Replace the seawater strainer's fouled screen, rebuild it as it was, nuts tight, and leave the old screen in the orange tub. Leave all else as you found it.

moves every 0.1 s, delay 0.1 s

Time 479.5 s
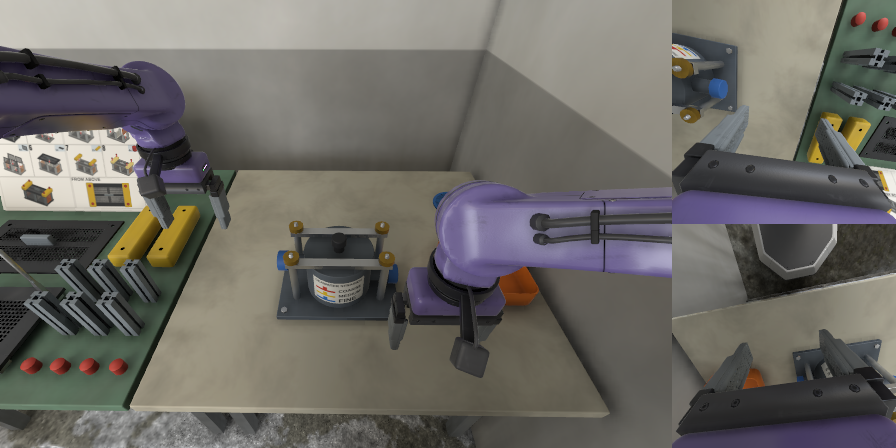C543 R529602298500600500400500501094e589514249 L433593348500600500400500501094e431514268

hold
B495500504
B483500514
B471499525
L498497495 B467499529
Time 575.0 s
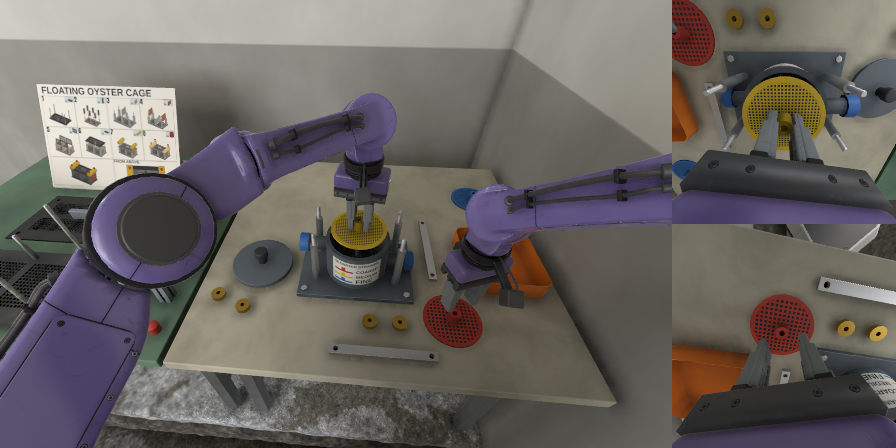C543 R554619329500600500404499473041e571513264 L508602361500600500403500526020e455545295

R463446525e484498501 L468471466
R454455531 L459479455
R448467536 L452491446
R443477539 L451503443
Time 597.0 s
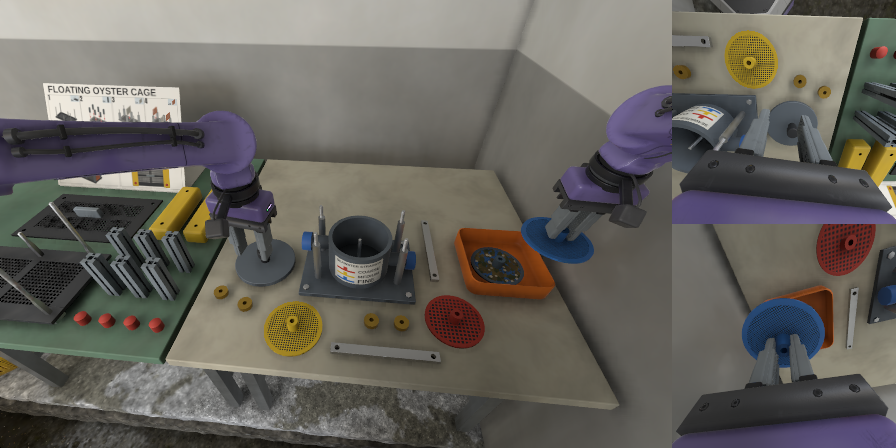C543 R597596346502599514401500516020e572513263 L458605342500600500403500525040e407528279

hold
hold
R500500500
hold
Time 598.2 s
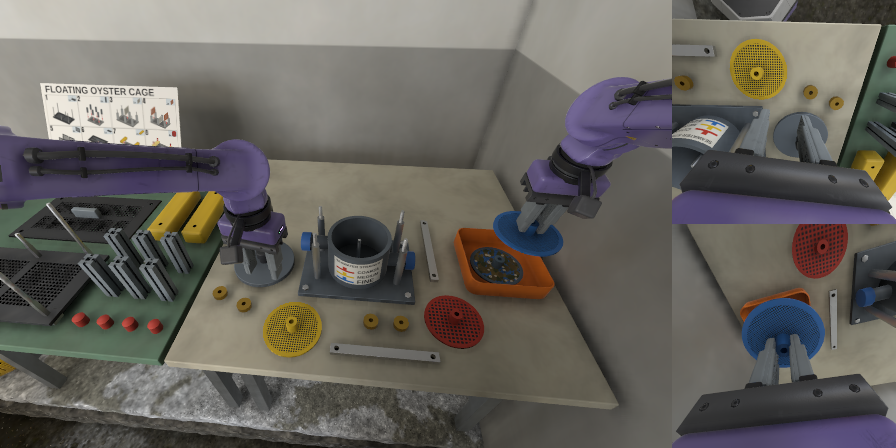C543 R579594349503599514401500516020e561512264 L465615334500600500403500525040e411528280

R427496512 L527539469
R426496513 L521532475
R426498513 L515523482
R426499513 L508513490
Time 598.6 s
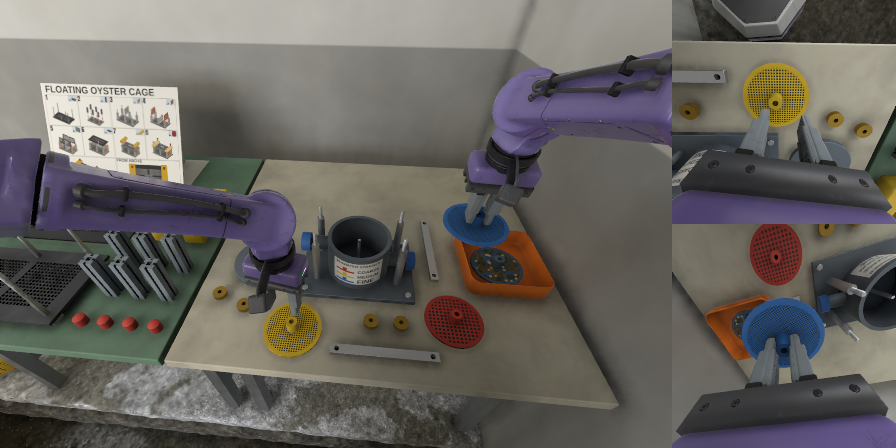C543 R555593353503599514401500516020e550514266 L473627325499600500403499526040e416528283

R426501513e477512513
R427503513e487513518
R427506513e493516522
R429510513e492519525
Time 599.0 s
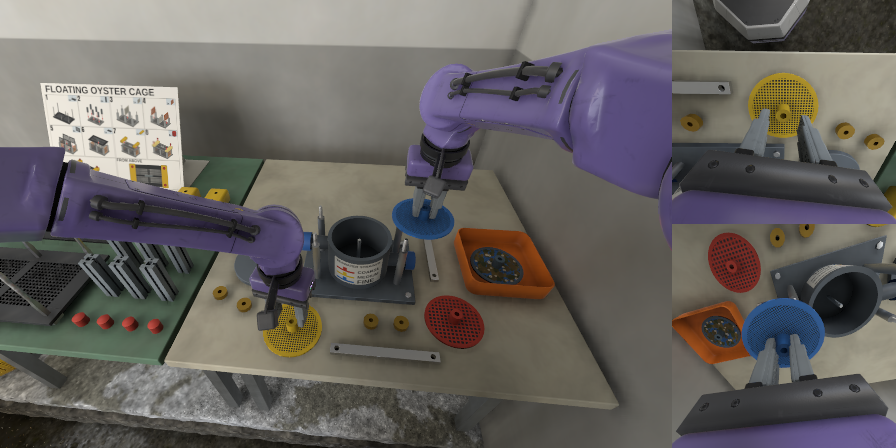C543 R532593358503599514401501516020e544518271 L475630323500600500403500526040e417528284

R433516512e491523527
R448525509e493522525
R465532506e494519520
R482533503
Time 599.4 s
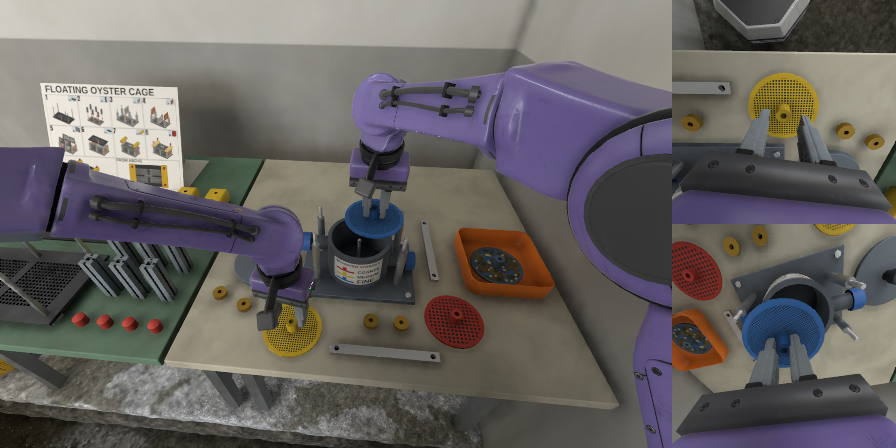C543 R512598361503599514401501516020e541525279 L475630323500600500403500526040e417528283

R493530501
R498520500500500500500 L501500499
hold
hold
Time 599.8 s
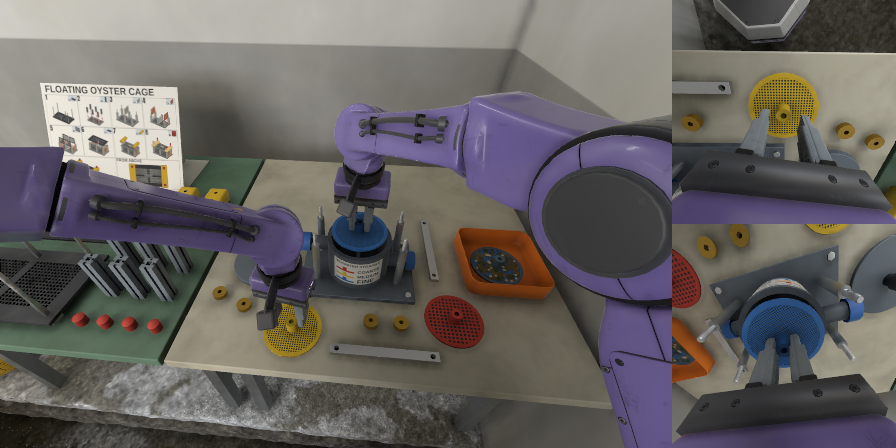C543 R509607362502599514401500516020e540527281 L474630323500600500403500526040e417528283

hold
hold
R501502500
R501504500
R501509500
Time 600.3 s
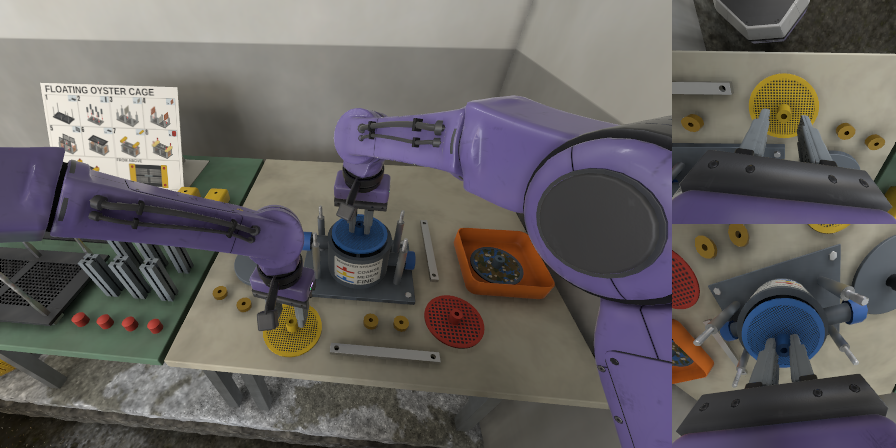C543 R509608362503599514401500516020e540528281 L475630323500600500403500526040e417528284

R501512500
R500513500
R500511500e504502504
R500507500501500501500
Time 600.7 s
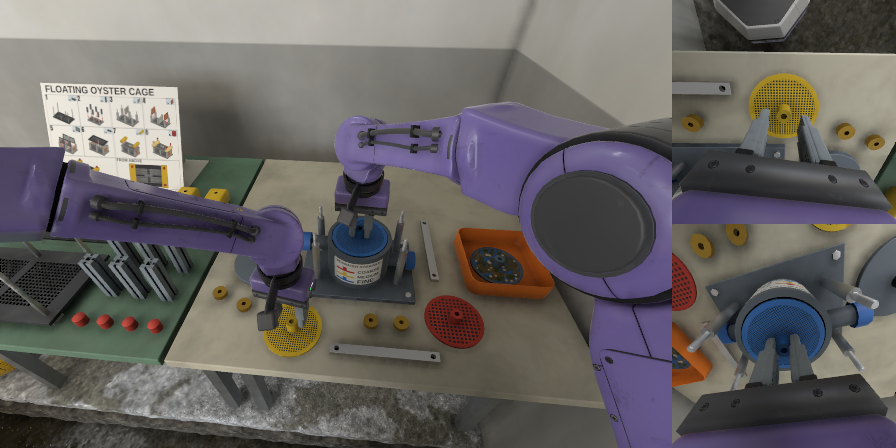C543 R509612362503599514401500516020e539529282 L475630323500600500403500526040e417528284

hold
hold
hold
hold
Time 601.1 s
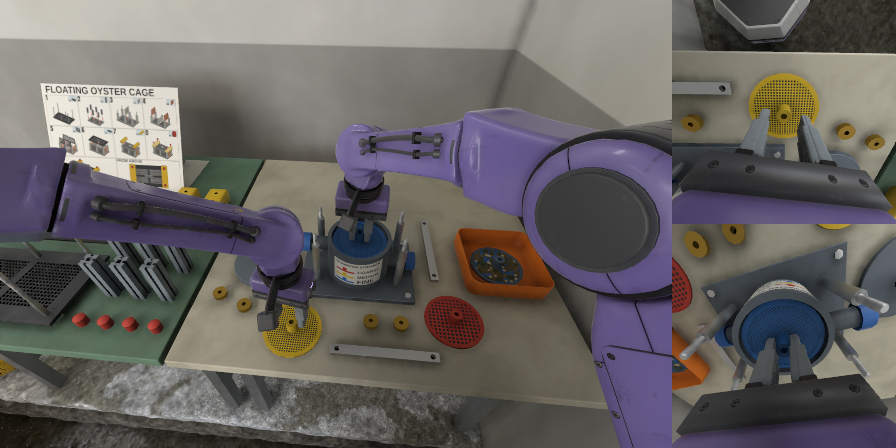C543 R509613362502599515401499516020e541529283 L475630323500600500403500526040e417528284

R500508500 L500505500
R500518500 L501511500
R500531500 L501518499
R500538500e499515512 L501520500
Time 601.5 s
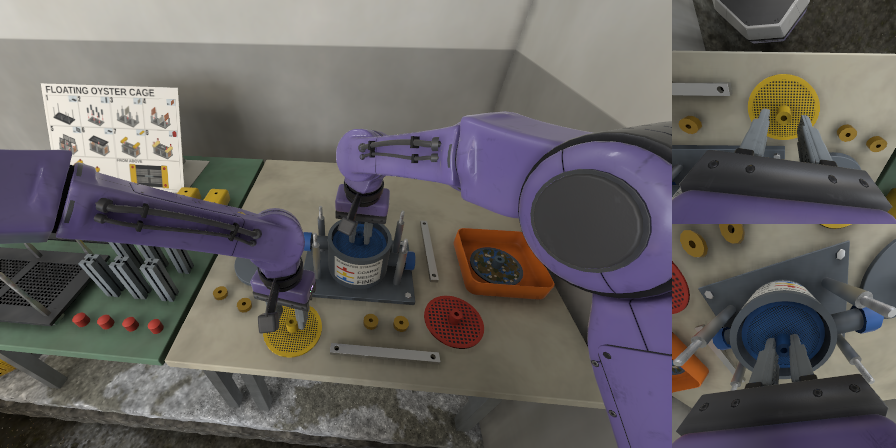C543 R509618362502599514401499516020e540530284 L475633323500600500403500526040e418529285

R500539500e502516514 L500518500
R500535499e503515513 L500513500
R500526499 L500507500500501499500
R500518499
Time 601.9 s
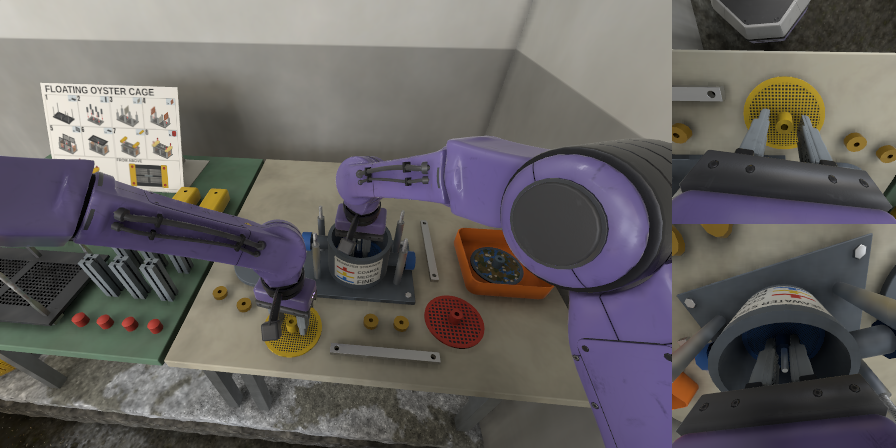C543 R509629362502599514401499516020e540535288 L475637323500600500403500526040e419531287

R500510500
L500500499500500500500
hold
R500501500500500500500 L500500500500500500460
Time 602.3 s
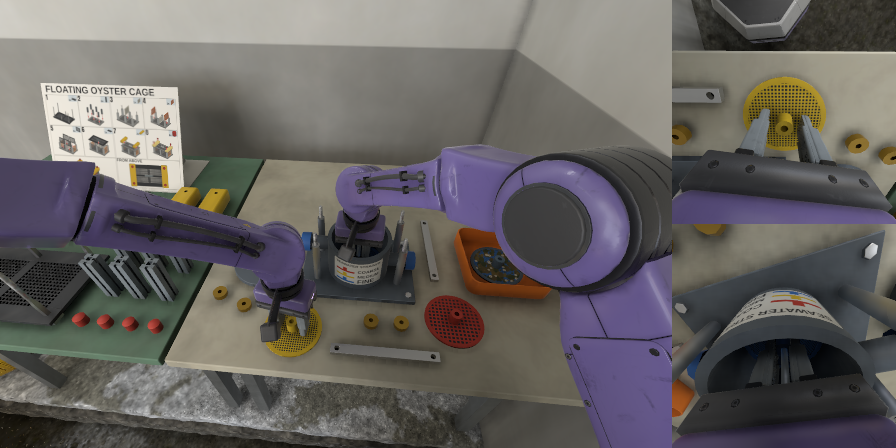C543 R509631362502599514401500516020e540536289 L475638323500600500404500526040e419531287

hold
hold
hold
R500501500500500500521
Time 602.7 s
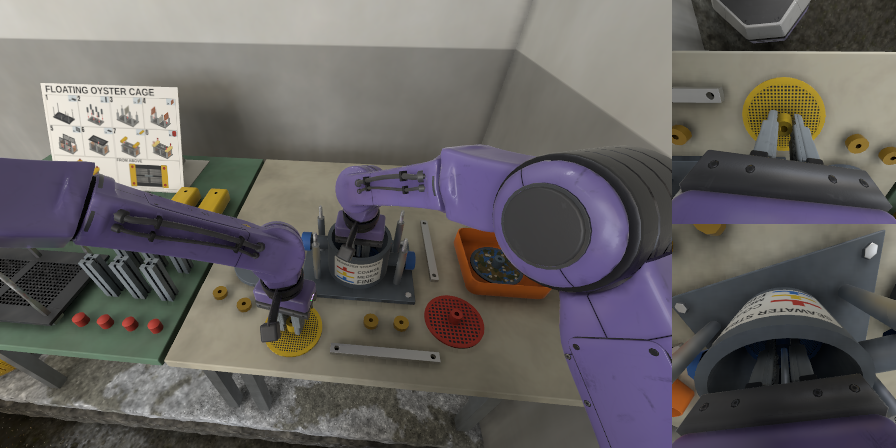C543 R509631362502599514401500516020e540536289 L475638323501600500404501527020e419531287

hold
hold
hold
hold
R500495500
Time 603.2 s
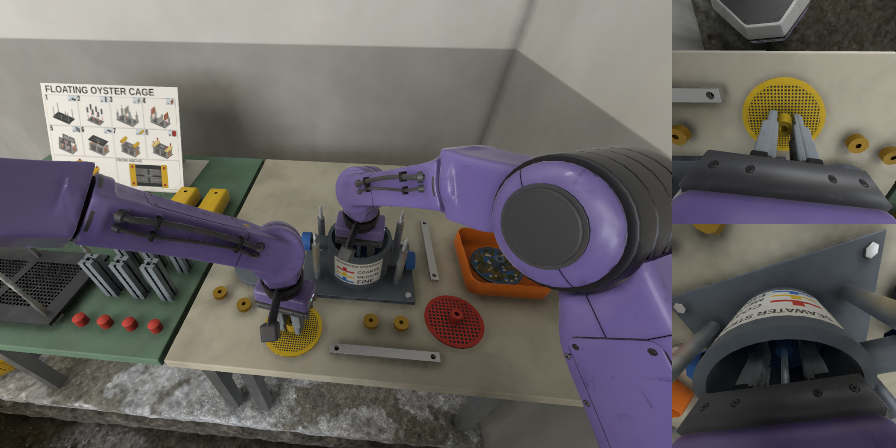C543 R509632362502599514401500516041e540536289 L475638323501600500404501527020e419531287

R500488500
R500476500
R500465500 L500499500
R500458500 L500494500
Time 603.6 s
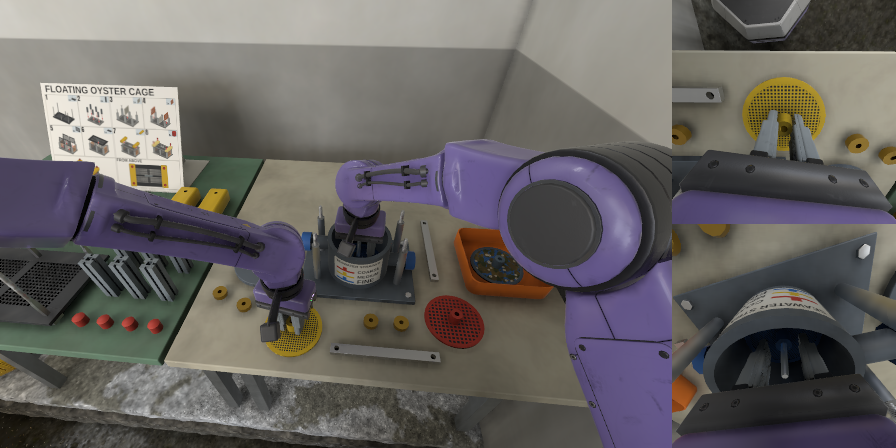C543 R509626362502599514401500516041e541533287 L475638323501600500404501527020e419531287

R500454500 L500487500
R500453500 L500474500e492492490
R501451499500499500500 L500462500e489489486
R508451494499497500500 L501449501e489485482
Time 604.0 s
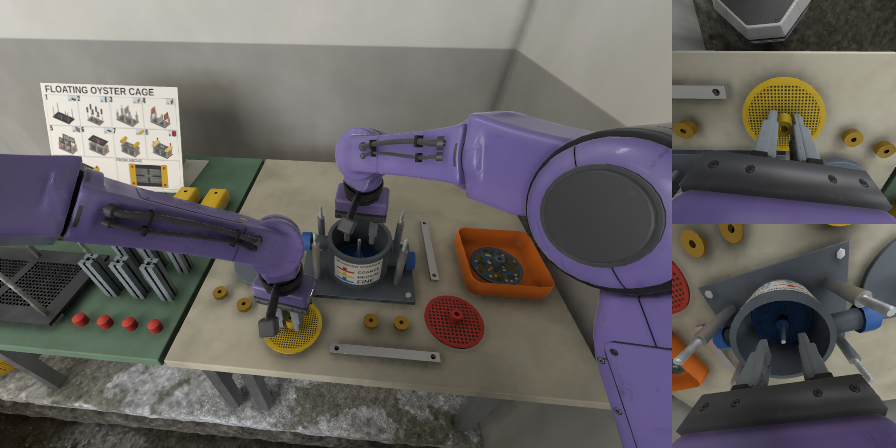C543 R509611362502599515401500516041e543528283 L475631323501600500404501526020e417529284

R517452487498494500500 L504440504e492483480
R531460477497492500500 L509434509e499484482
R542471468496490500500 L515433516e508487488
R551486462496489500500 L523437525e520492497
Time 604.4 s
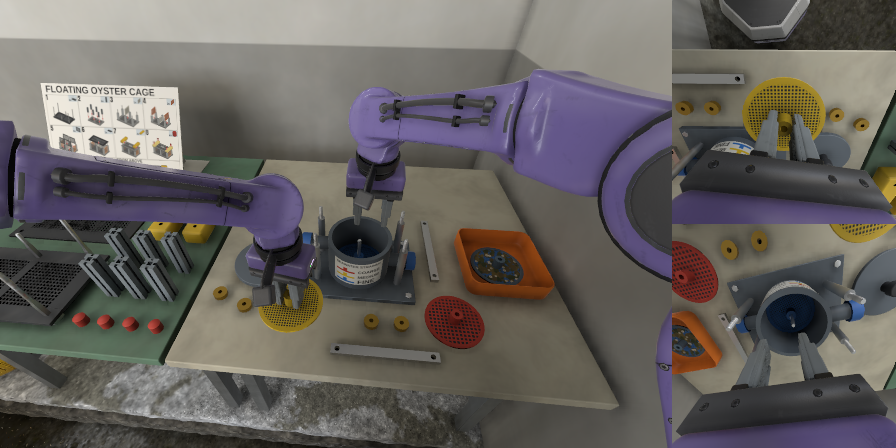C543 R517598356501599512400500509041e551520276 L477611326501600500404501526020e415524278

R556499459495488500500 L531445533e531497507
R557511458495487500500 L538457541e543505517
R556519458495486500500 L544470548e551513525
R554527460495486500500 L547484552e558523530
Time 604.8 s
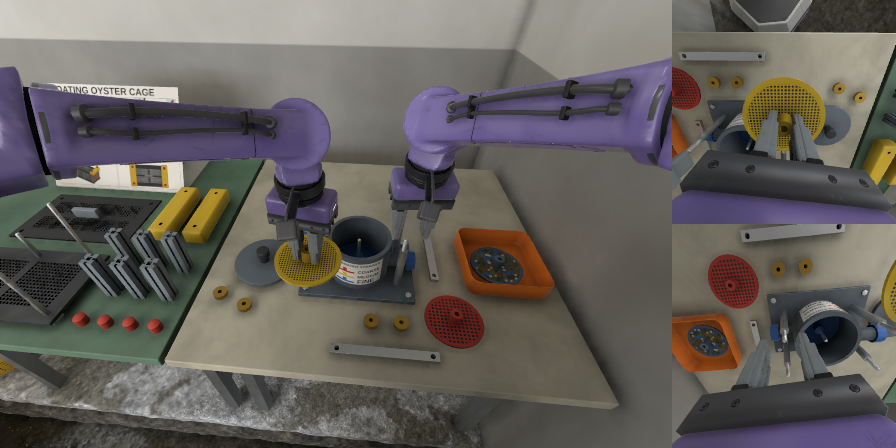C543 R534598343499600508400500495041e566514267 L487595338500600500404500526020e427524282

R551534461495487499500 L550496554e563534532
R547542464495487499500 L549509554e565545532
R541548468495488499500 L546519551
R532554476496490499500e524512509 L536529540
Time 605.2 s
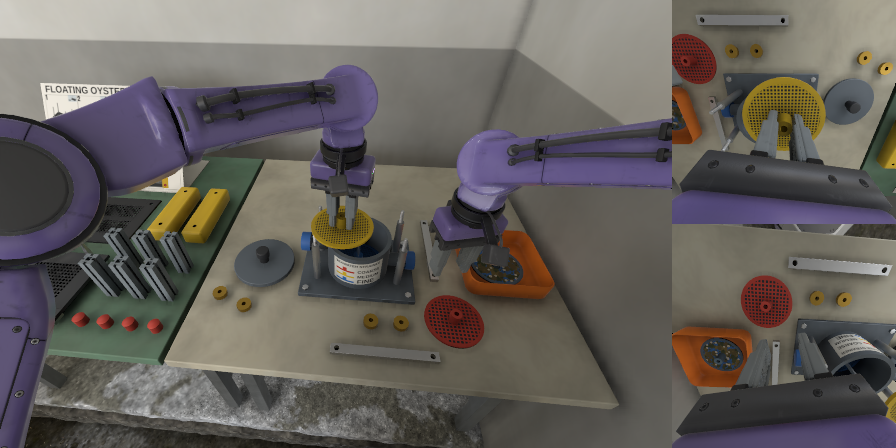C543 R550610332499600503402500480041e578515262 L502595355500600499404501527020e447537292

R522557482496492499500e515515518 L525534527
R512550489e507514521 L513535515
R505538494499497499500 L505531507
R502522498 L501522502
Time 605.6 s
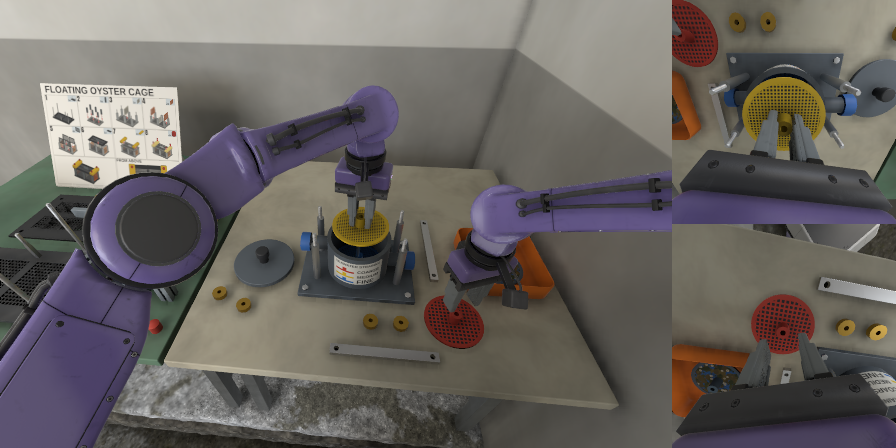C543 R556627327500600500404500474041e582519268 L509606361501600500404501527020e456548296

R500511499
hold
hold
hold
